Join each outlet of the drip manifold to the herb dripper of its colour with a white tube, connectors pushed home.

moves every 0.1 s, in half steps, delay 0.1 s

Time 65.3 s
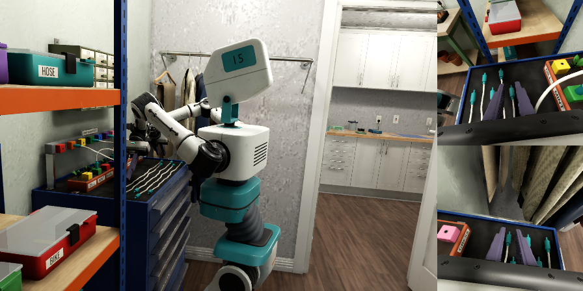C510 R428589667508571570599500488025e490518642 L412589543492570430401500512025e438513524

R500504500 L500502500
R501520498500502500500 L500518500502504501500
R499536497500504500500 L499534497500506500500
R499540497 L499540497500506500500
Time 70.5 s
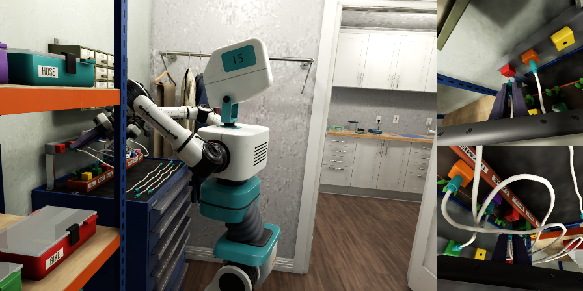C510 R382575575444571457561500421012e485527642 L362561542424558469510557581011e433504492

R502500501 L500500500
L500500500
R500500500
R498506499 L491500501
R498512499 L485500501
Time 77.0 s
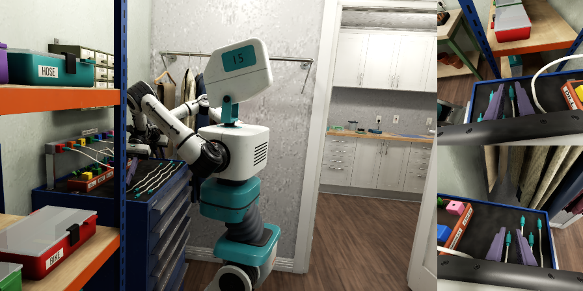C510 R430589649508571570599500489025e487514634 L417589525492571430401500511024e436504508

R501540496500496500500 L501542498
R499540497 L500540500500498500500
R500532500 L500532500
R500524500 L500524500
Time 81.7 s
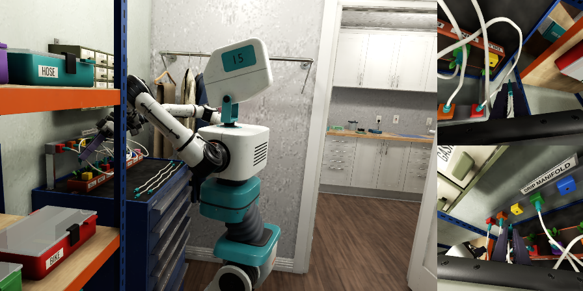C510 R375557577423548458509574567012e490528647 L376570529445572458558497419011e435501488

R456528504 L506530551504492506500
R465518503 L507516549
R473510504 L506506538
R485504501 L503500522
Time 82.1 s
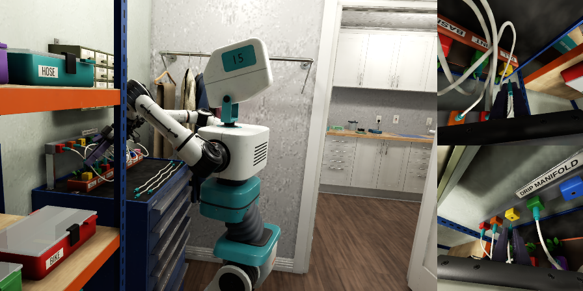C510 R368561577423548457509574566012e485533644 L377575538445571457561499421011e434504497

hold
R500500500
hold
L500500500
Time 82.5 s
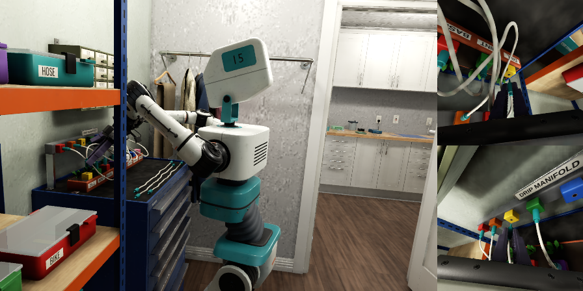C510 R367561578423548458509574567012e484534643 L378575540444571457561500421011e434504499

L500502500
R494500500 L500508500
R487500500 L501516498
R485502501 L501516498
R487502502 L500512500
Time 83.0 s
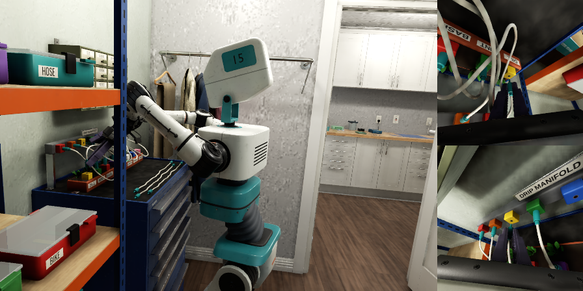C510 R365561577423548457509574567012e483535642 L378577539444571457561500421011e433505499

R486500504 L500512500
R484500503499500502500 L500518500
R476500509499504504500 L498532499501500496500
R466502514501506504500 L497546497503500491500
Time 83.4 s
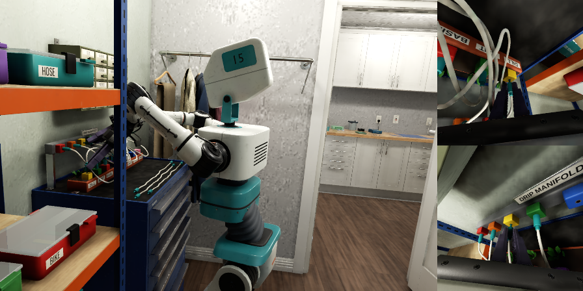C510 R363561578423547457509574566011e481536640 L378579540444571457561500420011e432506500

R459502516501508504500 L497552497504500489500
R451504519500508506500 L497560497503500486500
R451504519499508508500 L497560497
R454504518 Le484526492
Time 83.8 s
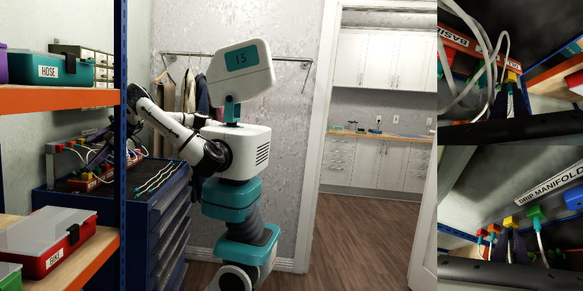C510 R361561578423547457508574566012e479538638 L378581539444571458561501421012e431508500

L497552497
R460504518 L497550497
R473502512501506503500 L496536499503500491500
R485502506502502501500 L498518499502500494500e494508492
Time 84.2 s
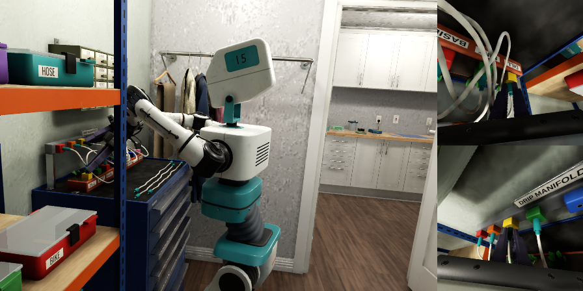C510 R361561578422546457508575566012e479538638 L378581539444571457561500421011e431509500

R497500501500500500500 L500504500501500496500
R507500498501500498500 L500494500500500500500
R508500496501500498500 L500492500
L500490500
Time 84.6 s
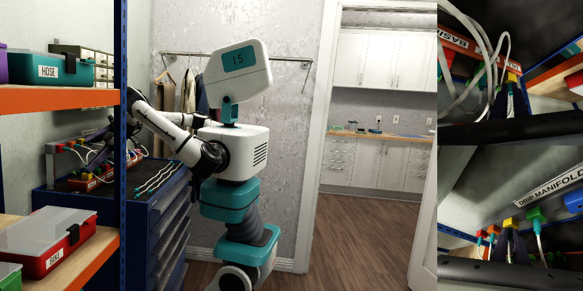C510 R360561578423547457509574566012e480537639 L378581539444571457561500421011e431509499

hold
hold
R509500497499498497513 L501490503499500504513
hold
R509500497
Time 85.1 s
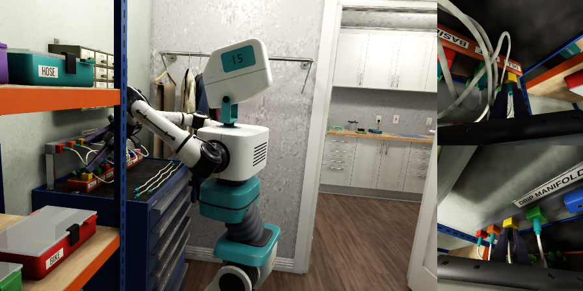C510 R361561578423547457509574566012e481537639 L378581539445571457561500421011e431509499

R509500497500498500500
L503502499500500500500
hold
R505498504 L505496504
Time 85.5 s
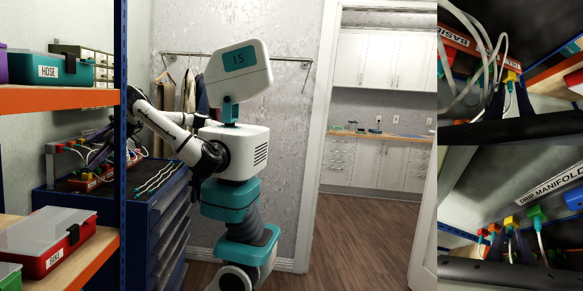C510 R362561578423547457509574566025e481537640 L378580540444571457561501421024e431508499

R520488511 L518478515500502500500
R535478522501502498500 L527466522496508494500
R546472532 L528464522491518484500
R552470539504510495500e547452537 L527464520486526474500
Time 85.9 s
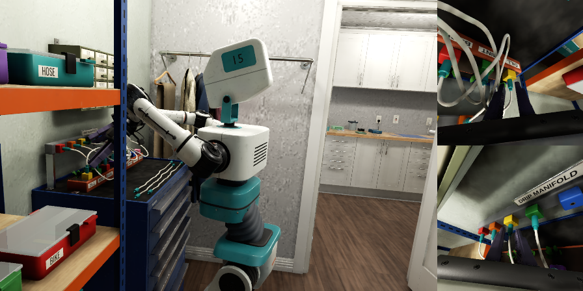C510 R367558581423548458510574566025e486533646 L382575543444572458557497418024e433506500

R558468547508520490500 L527464522483532469500
R565466551511526485500 L529462520482534466500
R569472559514530484500 L527462520482536466500
R569480563514534484500 L530464518480536466500
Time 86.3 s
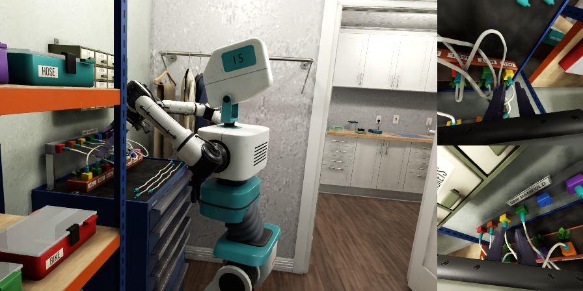C510 R380551592422556473526569568025e498519650 L388566547452579461533475409024e435504500

R570488568515534482500 L535468514480536466500
R571496570513534481500 L540474507482536466500e520480511
R571502570513534481500 L544482500481536468500e523474506
R573504571515534482500 L548490495481536468500e521476505
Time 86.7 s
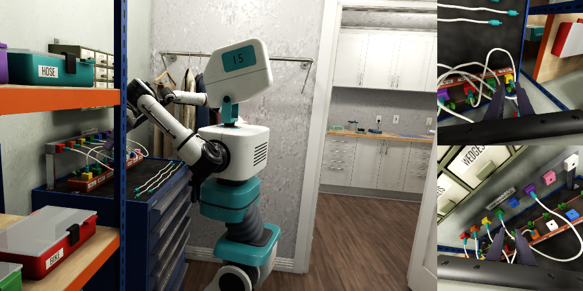C510 R394548605425566495548559565025e505511651 L395561549461583461503459409024e437502502

R573506573515534482500 L547498491480536466500e513486500
R571510572515536482500 L547502486480536466500e509490499
R570512574515536480500 L547504484482534466500e511488499
R570514574515536480500 L547508484482534466500e512488502
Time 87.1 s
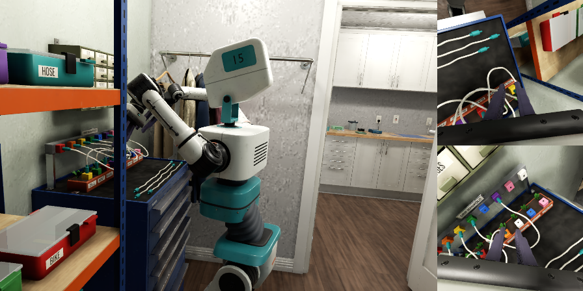C510 R410549620436574521570545555025e513505651 L405559548471586458467449420024e440498503

R570522574515536482500 L546512484480536466500e513490506
R566530575515534482500 L543518485480536466500e503500505
R562538574513534481500 L541526486482534466500e494508506
R555546569513536481500 L536532487482534466500e497506514
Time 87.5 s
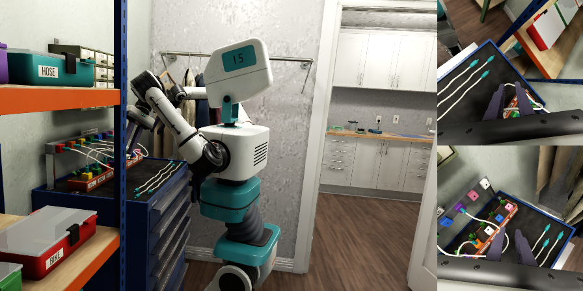C510 R425554636455578544588529538025e517502651 L415562544480585451435451441024e442496503

R547554567515534482500 L531538489480534466500e496510520
R540562562515532482500 L526542492480536466500e486522523
R535568558514534484500 L521546494482536466500
R527570551514532484500e456518485 L516546497482534466500e484530528
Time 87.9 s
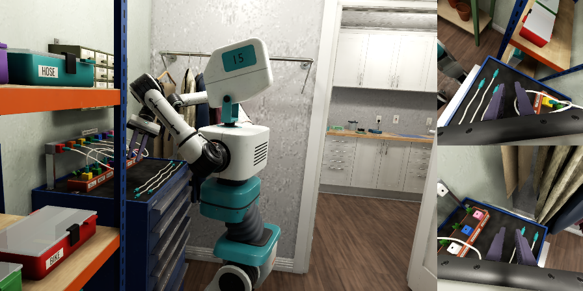C510 R437568653482577562598512513025e511504650 L423571541488581442410467472024e439501508

R521570545511528485500 L513548498482534466500e494524536
R515566537508524488500 L511548499481534468500e492528535
R509556528507520492500 L506548500483532469500e487536533
R506546521506512494500 L502544501487526475500e485536527
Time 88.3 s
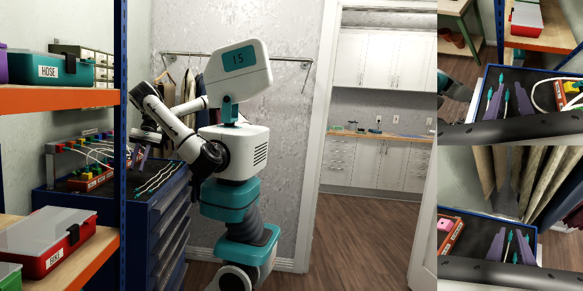C510 R442582662504572569600502493025e501510647 L426582541491574433401489500024e437507516

R503536516503506497500 L502538501491518484500
R501522509 L502526501496510492500
L502512501
L500502500500500500500
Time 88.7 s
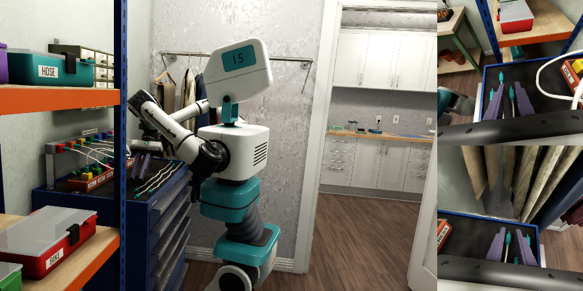C510 R442589665508571570599500488025e499512647 L426589541491571430401500512024e436512519

R500500500 L500500500
hold
R500512500 L500510500
R501530498500498500500 L500528500
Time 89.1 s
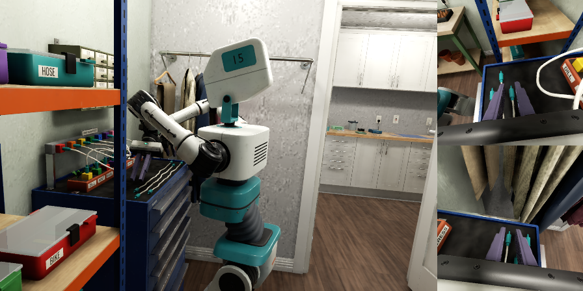C510 R442589665508571570599500489025e499513648 L426589541491571430401500512024e435512519

R500542500500496500500 L499542502
R500540500 L499542502
R500532500e490528509 L500532500
R498524499e494530513 L500524500
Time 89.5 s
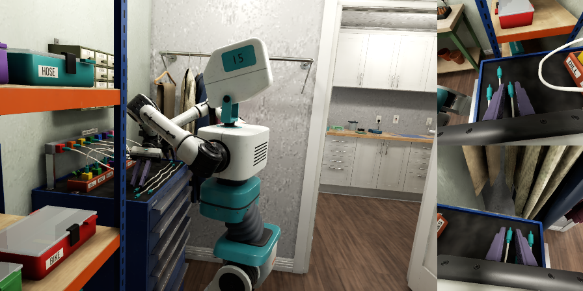C510 R442597665507571570600500490025e497517649 L426597541491571430401500512024e434517521

R500516500e497520509 L500516500
hold
hold
hold
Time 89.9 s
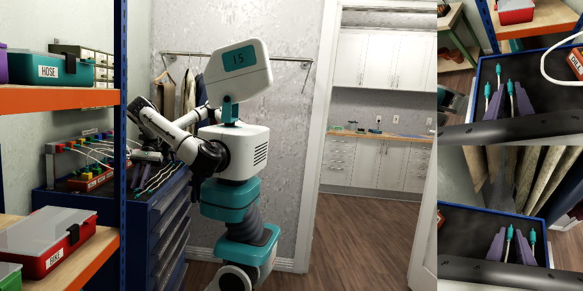C510 R442599665507570571600500490025e497520650 L426599541491571430401500512024e434518522

R502504501498500499475 L500504500501498498475
hold
hold
hold
hold
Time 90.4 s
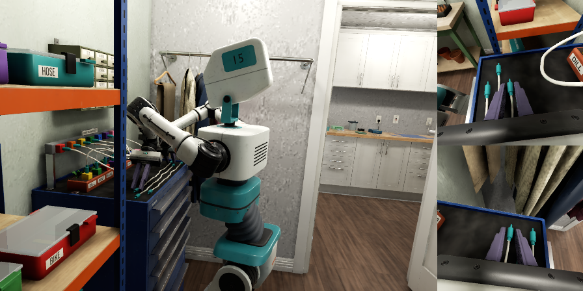C510 R442599665507571570600500490014e497520650 L426599541492571430401500511012e433518522

hold
hold
hold
R498484499 L500486500
R498460499 L500468500
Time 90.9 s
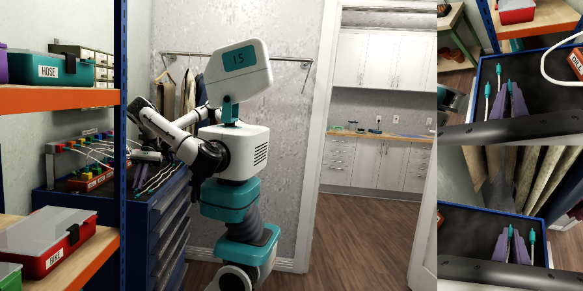C510 R442599665507571570600500490012e497520650 L426599541492571430401500511011e433518522

R503434497496504505500 L502446501
R508426494494512511500 L505436504501504503500
R516430491489520520500 L515430505503512505500e533444490
R523436489485526527500 L526428511506522506500e552426490
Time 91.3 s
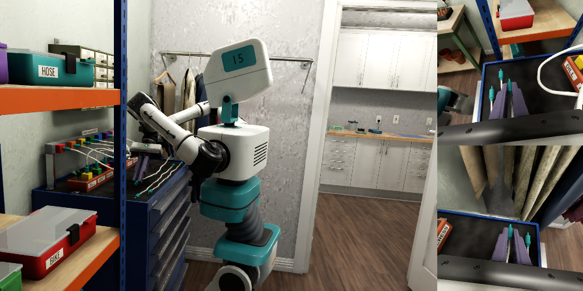C510 R443586664507574567599505484012e504513652 L427587542490572431401499514011e438509518

R520434486481530532500 L527426522510528508500e559426488
R511430485478534535500 L520424534512534508500e566430491
R501428485478534535500 L511424544512536508500e560440491
R492430487478534535500 L500426551511538510500e546458488
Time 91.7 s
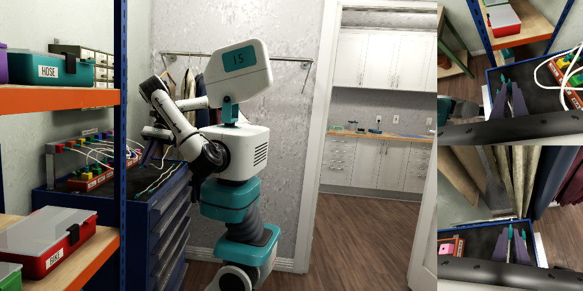C510 R446570661501584554588525460012e515508655 L432571547470575441407491536011e451493516

R474438483480534535500 L482436561513540511500
R456446481480534535500 L466448571515540511500
R441458480480532535500 L451460576515540511500
R437468481480532535500 L444470578515542513500
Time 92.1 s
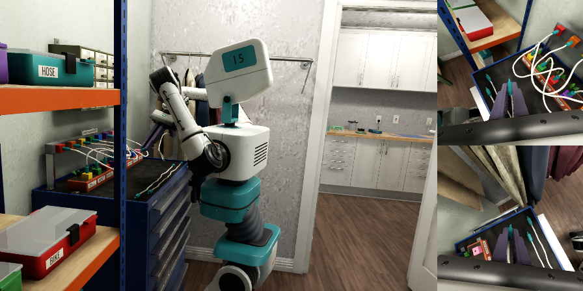C510 R440557657490591541566537434011e516506654 L427558562449577462423479560011e455490514

R433476480480532535500 L442478580515542513500
R429480478479532537500 L438482578515542511500e489502488
R428486482479534537500 L436486578515542511500e476510483
R428490482479534537500 L434490577515542511500e465518480
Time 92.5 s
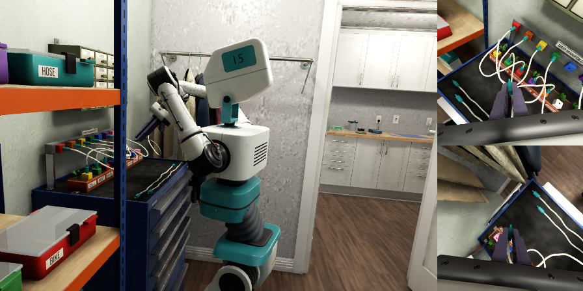C510 R427552653477592532540539417012e513506652 L416553577436575485444468576011e454491513

R428494482479532537500 L435494575517542512500
R428496482479532537500e487504496 L435494575517542512500
R428498482477532537500e487502494 L433498573515542511500
R428506482477532537500e484508497 L432502570515540511500
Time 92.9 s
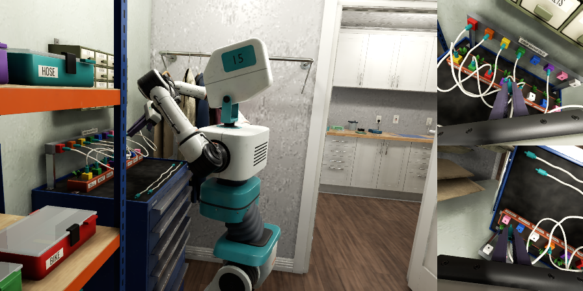C510 R411551649459587526507531405012e509507651 L402551594429569514473455585011e446495509

R433522486479532537500 L432508566515538511500
R442536489480532535500 L434514558513536511500
R459550497480532533500 L437528542510530508500
R477562501482528530500 L440538526507520504500
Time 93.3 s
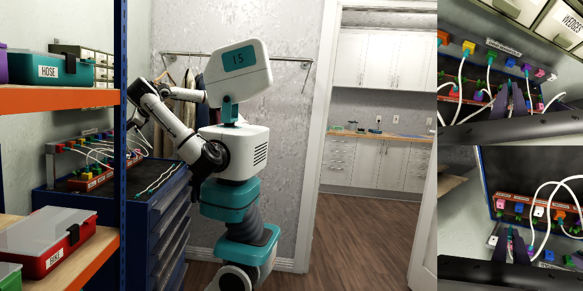C510 R395556646441577525473511404012e506511652 L385553609433560543505445583011e435505505

R487568502487518519500 L447540514506510502500
R491566501495508509500 L453530507
R494556500 L463520504
R497540501 L472512503
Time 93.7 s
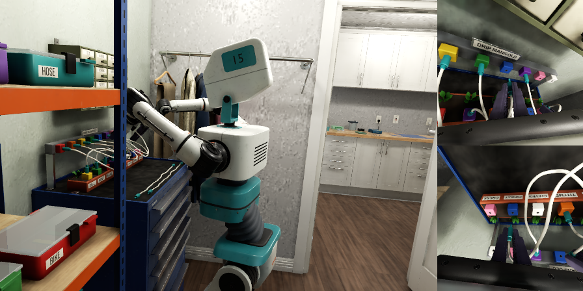C510 R392569646435571527462500408012e506516655 L375560612435558550511442581011e431511505

R500520500 L485506501
R502506501
hold
hold
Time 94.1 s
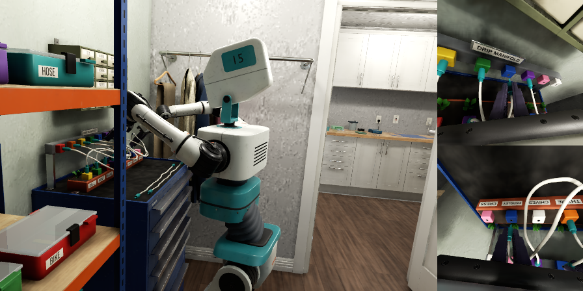C510 R392575646435571527462500408012e505518656 L371561613435558550511442581011e430513506

hold
hold
hold
hold
R498506499 L491500501
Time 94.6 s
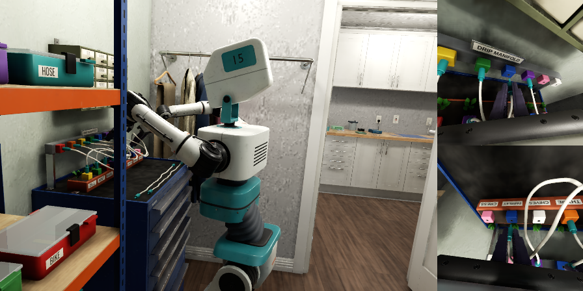C510 R392575646435571527462501408012e505518656 L371561613435558550511442581011e430513506

R497514501 L484502503
R497516501 L484504503
R500514500 L487502502
R501514498 L487498500
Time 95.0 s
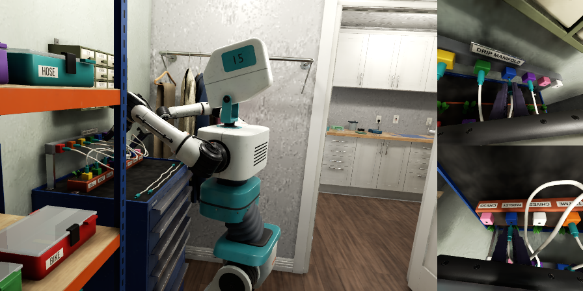C510 R392577647435571527462501408012e504519656 L369562613435558550511442581011e429514507

R502520501498500499500 L481498500
R501540503498500493500e491508497 L469500498499496504500
R502564507496502486500e481514494 L456502494500492506500
R504574508497502484500 L446504492499492508500
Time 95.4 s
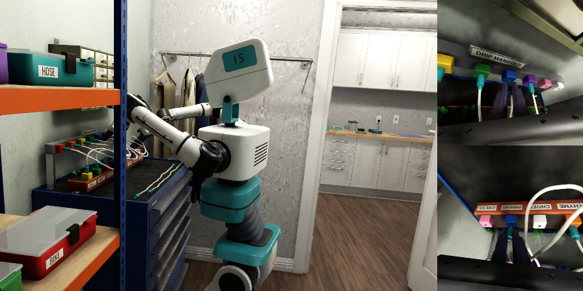C510 R392579647435571527462500408012e504520656 L366562613435558549511443581011e429516509

R505586510496502482500 L434504490499490508500
R505584510 L440504490
L438504490
L438504490501490509500
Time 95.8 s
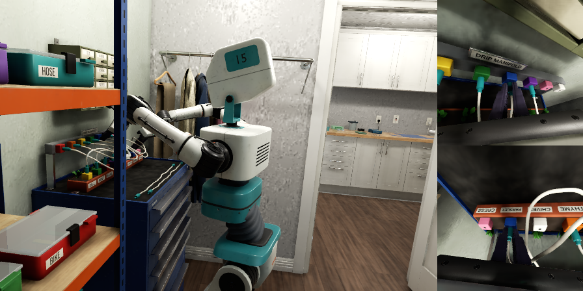C510 R392581647434570527462500408012e503521656 L365562613435558549511443581011e429517509

R503574509 L442504491
R502554507496502486500 L458504492501492504500
R501528503498502493500 L478502497499496502500
R500508500499502497500 L494500498500500500500
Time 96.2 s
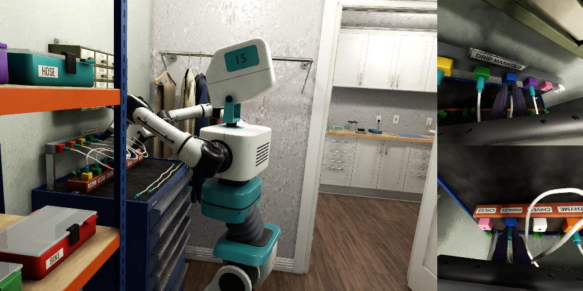C510 R392581647434571527462500408011e503521656 L365561613435557549511442581011e429517509

R498490499500500500500 L506500500499502497500
R499486497 L508498501
R497486497501500503500
hold
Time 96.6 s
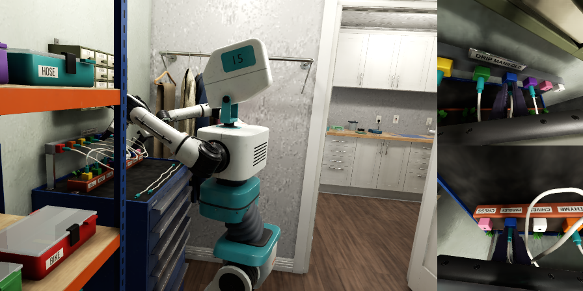C510 R392581646435571527462500408011e504520656 L365561613435558549511443581011e429515508

hold
R499486497501498504514 L510500501500502500513
hold
R499486497501500504500
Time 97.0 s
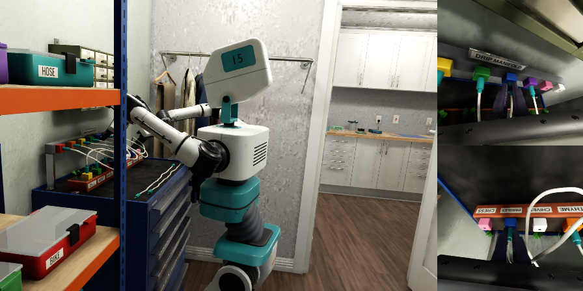C510 R392581646435571527462500408012e504520656 L365561613435558549511443581011e429515508

hold
hold
hold
R504506501 L501500498501500498500
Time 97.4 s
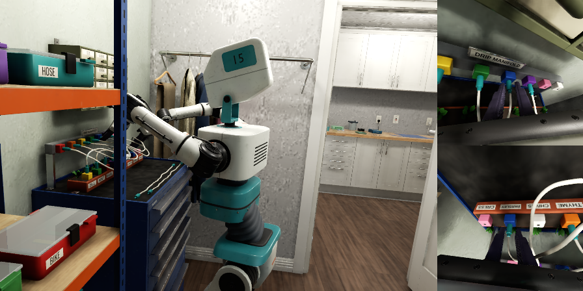C510 R392579646434570527462500408026e505520656 L366561614436558550511443581024e429515507

R516490497 L512490489e506484487
R529472489501498496500e523478501 L527476477
R537460485508488488500e522470497 L542466463498494499500
R539458486514478477500 L549464453495488496500
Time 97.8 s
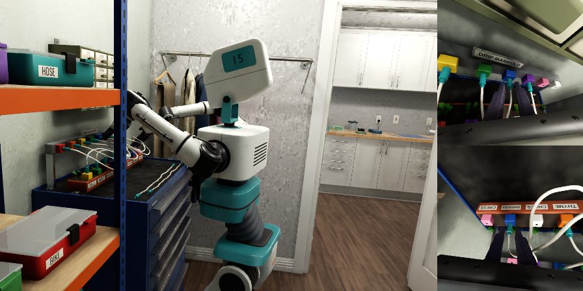C510 R396575645435571527463501407026e507517657 L370558610436558550510442581024e430512504

R539458486517472468500 L555462443492476493500
R539456486521470463500 L561464432489466490500
R543456485521466463500 L567474426485462489500
R546460488521466463500 L569484420483460488500
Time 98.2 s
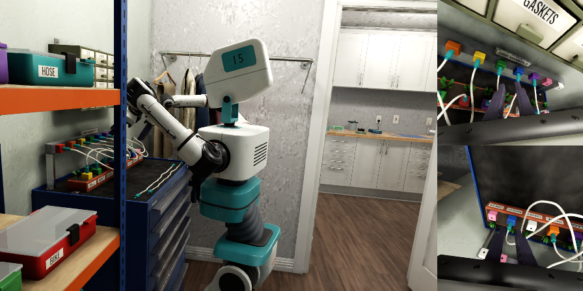C510 R405564641450583524491523403026e509510653 L385549594430566529488449585024e438499500

R552470496523466463500 L572494417485458489500
R558480503523466461500 L573500415485456489500e542464512
R561490506522466461500 L573506415483456488500e539468515
R562496510521466463500 L573508415484456486500e532476513
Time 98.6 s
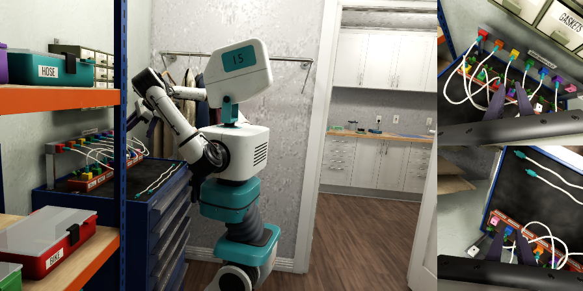C510 R418559641468590528524536410026e509506650 L400549576431573500458461582024e447492501

R561504514523466463500 L574512413484456486500e526482511
R561510514523468463500 L574516413483456488500e522486510
R561514514521468463500 L571524414483456488500e515492507
R558520515522468461500 L567534413484456486500e507498504
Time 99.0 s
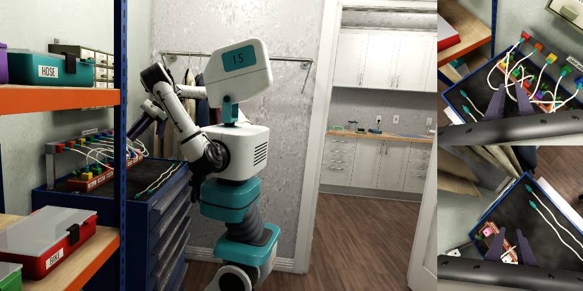C510 R431560644485592537556539427026e510504649 L416552557443577471431474567024e451488503

R554530516523466461500 L560544415484456486500e499502504
R548536514523466463500 L553556419484456486500e489508507
R542544514521468463500 L544568426485458487500e480516510
R532552511521468463500 L535576434485460489500e473524512
